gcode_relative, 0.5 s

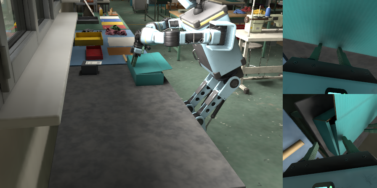R 470 -243 80, 26 58 -77, 8 78 62, 78. L 586 43 96, 26 0 -97, 1 100 0, 49. Base. Camera 893 1990 710, -17 -90 -40, -98 18 2

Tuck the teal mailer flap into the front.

T1 G91 G1 X1.3 Y0.1 Z10.8 A-0.1 B5.1 C-0.1 S77.7
T2 G91 G1 X0.0 Y0.0 Z0.0 A0.0 B0.0 C0.0 S49.3
